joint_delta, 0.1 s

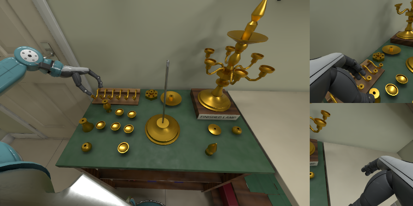R joints 117 76 -73 129 79 -98 75, 450 -333 293, 5 12 -99, 91 -42 -1, 96, tips 15 -12 123, 21 106 124, 4 106 125. L joints -25 72 47 98 111 -67 -2, 431 465 149, -4 -52 -85, -100 7 0, 46, tips 15 -16 125, 24 -77 125, 6 -77 125. Torso joints 234. Base. Camera 176 33 488, 62 30 -72, 43 -90 0

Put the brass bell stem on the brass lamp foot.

R500502500501500500500500 L500498502502499499501501t500500500i500500500m499500500 B463504500
